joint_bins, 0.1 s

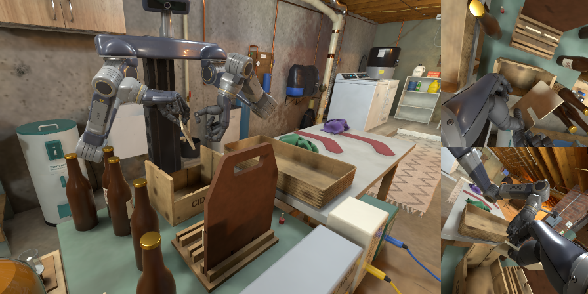R joints 55 36 -45 122 87 -87 -28, 383 -91 280, 17 46 -87, 31 81 49, 1, tips 15 37 124, 24 52 125, 6 53 125, -10 43 55, -22 42 51. L joints 16 69 -56 89 81 -102 129, 434 -54 256, -33 -81 -49, -29 -40 87, 26, tips 16 -19 107, 16 -76 108, 6 -43 74, -10 -41 66, -22 -39 59. Torso joints 590. Base. Camera 1034 -359 463, -78 51 -36, 53 85 3

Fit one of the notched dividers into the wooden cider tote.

128 128 128 128 128 128 128 0 128 128 128 128 128 128 128 128 128 128 128 128 128 128 128 133 133 125 131 130 129 116 70 128 128 128 128 128 128 128 128 128 128 128 128 128 128 128 128 128 128 128
